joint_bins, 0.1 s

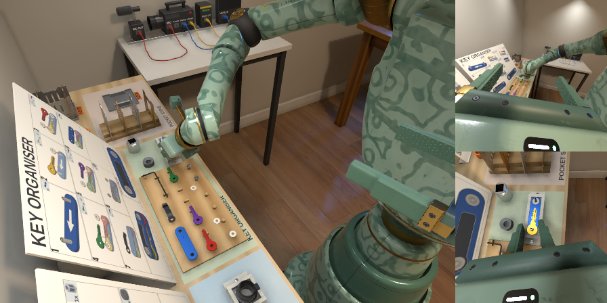R joints 52 56 -77 99 64 -113 -20, 453 -443 33, 19 -62 -76, -95 -30 0, 28. L joints 23 28 -20 143 -121 65 -42, 341 18 354, 21 -97 -7, -97 -21 -12, 110. Torso joints 366. Base. Camera 613 134 577, -37 -63 -69, -87 50 1

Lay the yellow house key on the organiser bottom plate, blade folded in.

128 128 128 128 128 129 128 82 128 128 128 128 128 128 128 255 128 128 128 128
